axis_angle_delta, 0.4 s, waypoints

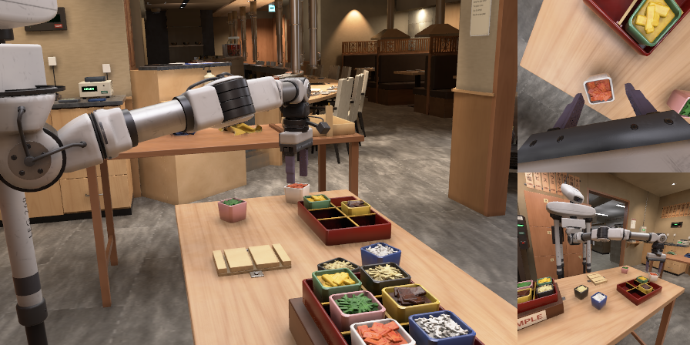R 700 503 77, 0 -1 -100, -45 -89 1, 75. Base. Camera 631 -796 405, -3 97 -24, 100 2 -3

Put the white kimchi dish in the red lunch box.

position: -0.6 1.0 -0.4; rotation: 0.33 -0.09 -0.94 1.7
base: 0.0 0.0 0.0
